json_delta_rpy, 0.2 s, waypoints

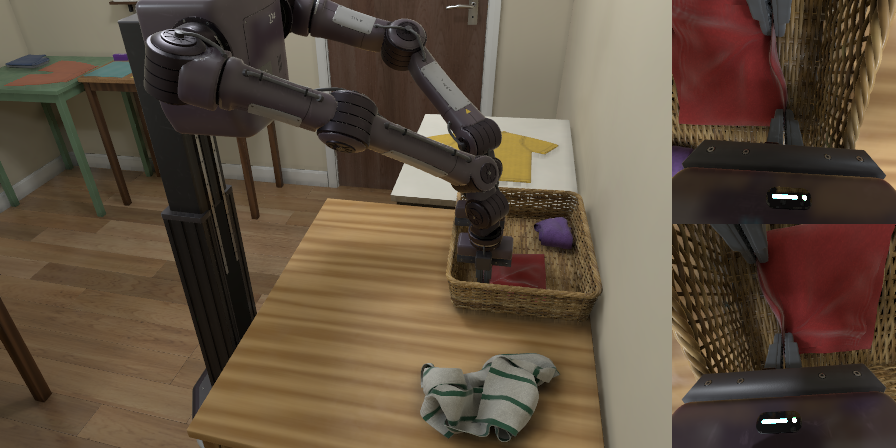R 593 -12 28, 3 13 -99, 100 0 3, 3. L 571 98 28, 3 -13 -99, -100 -1 -2, 3. Base. Camera 620 -1000 820, -29 79 -54, 95 30 -8

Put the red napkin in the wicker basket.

{"right": {"position": {"x": -0.4, "y": -0.4, "z": -1.7}, "rotation": {"roll": 0.0, "pitch": 0.2, "yaw": 0.0}, "grip": 0.18}, "left": {"position": {"x": -0.4, "y": -0.3, "z": 0.9}, "rotation": {"roll": -0.3, "pitch": 0.0, "yaw": 0.0}, "grip": 0.16}, "base": {"forward": -0.1, "left": 0.0, "turn_left": 0.0}}
